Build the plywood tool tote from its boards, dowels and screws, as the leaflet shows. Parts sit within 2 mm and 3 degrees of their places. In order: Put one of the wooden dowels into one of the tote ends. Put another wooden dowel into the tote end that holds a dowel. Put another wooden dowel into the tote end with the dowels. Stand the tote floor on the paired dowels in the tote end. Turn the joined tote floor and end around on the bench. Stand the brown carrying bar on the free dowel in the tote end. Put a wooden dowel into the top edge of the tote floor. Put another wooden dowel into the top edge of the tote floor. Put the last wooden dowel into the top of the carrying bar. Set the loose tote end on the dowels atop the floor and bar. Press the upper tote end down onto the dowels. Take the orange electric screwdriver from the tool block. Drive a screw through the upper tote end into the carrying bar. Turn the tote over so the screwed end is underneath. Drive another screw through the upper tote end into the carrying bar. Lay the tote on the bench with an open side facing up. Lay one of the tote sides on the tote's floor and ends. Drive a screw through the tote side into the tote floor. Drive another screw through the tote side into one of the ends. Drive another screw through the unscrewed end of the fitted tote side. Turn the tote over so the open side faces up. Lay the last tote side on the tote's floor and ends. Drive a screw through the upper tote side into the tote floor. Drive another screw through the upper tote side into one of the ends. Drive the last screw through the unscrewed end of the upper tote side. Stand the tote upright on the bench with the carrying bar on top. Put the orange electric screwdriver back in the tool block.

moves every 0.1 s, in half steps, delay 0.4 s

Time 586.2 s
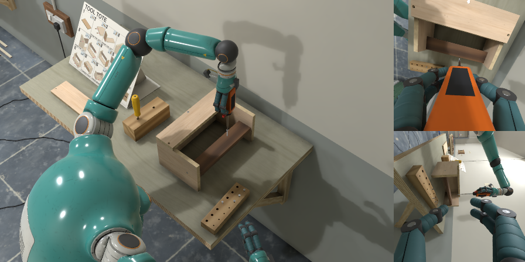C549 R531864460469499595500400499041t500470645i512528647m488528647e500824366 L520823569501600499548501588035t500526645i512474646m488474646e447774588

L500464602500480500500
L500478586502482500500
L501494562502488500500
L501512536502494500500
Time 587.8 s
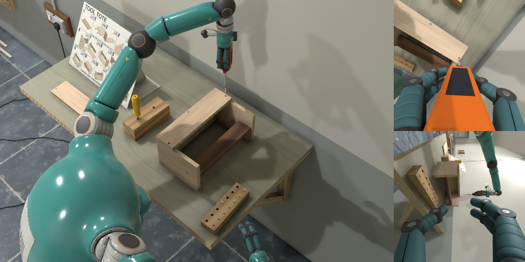C549 R531864459469500595499400499041t500470645i512528647m488528647e500824366 L520817609501600500523500597035t500526645i512474646m488474646e450780590

L500506500
L500504500
L500504500
L498504500
L498504500
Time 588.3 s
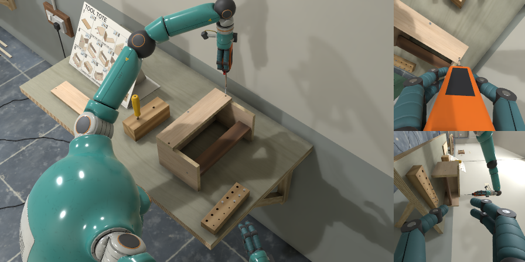C549 R531864459469500595499400499041t500470645i512528647m488528647e500824366 L520819609501600500523500597035t500526645i512474646m488474646e449780591

L500502500
L500502500
L500504498
L500504500
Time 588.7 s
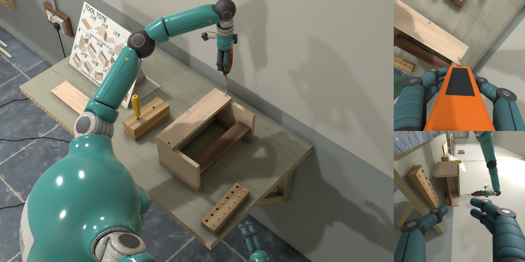C549 R531864459469499595499400499041t500470645i512528647m488528647e500824366 L520820609501600500523500597035t500526645i512474646m488474646e449781592

L500502500
L500502500
L500504498t500464483m500530488
L500504498
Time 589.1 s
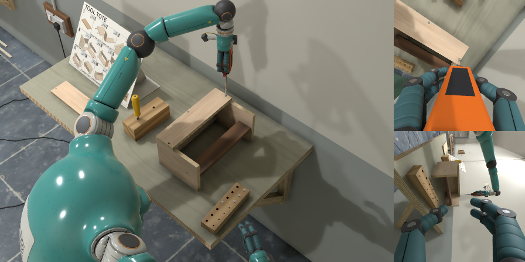C549 R531864459469499595499400499041t500470645i512528647m488528647e500824366 L520821609501600500523500597035t500526645i512474646m488474646e449781592

L498502500
L498502500
L500504500
L500504500
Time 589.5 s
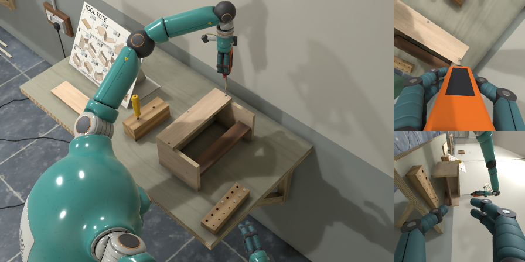C549 R531864459469499595499400499041t500470645i512528647m488528647e500824366 L520823609501600500523500597035t500526645i512474646m488474646e448781593

L500504500
L500502500
L500502500
hold
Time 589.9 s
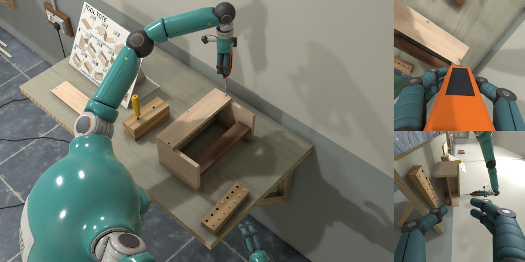C549 R531864459469499595499400499041t500470645i512528647m488528647e500824366 L520824609501600500523500597035t500526645i512474646m488474646e448782593

hold
hold
hold
L498500498
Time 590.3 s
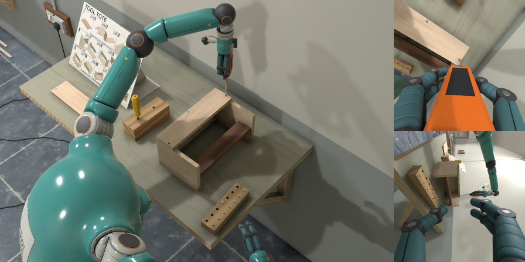C549 R531864459469499595499400499041t500470645i512528647m488528647e500824366 L520825609501600500523500597035t500526645i512474646m488474646e448782593

L500504498
L500504500
hold
hold
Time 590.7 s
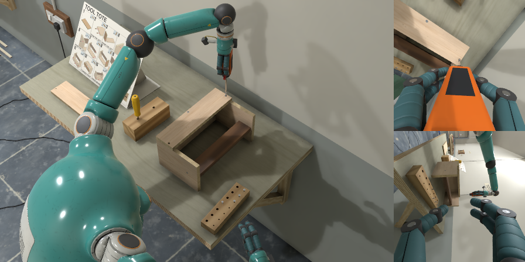C549 R531864459469499595499400499041t500470645i512528647m488528647e500824366 L520825609501600500523500597035t500526645i512474646m488474646e448782594

hold
hold
hold
L500506500
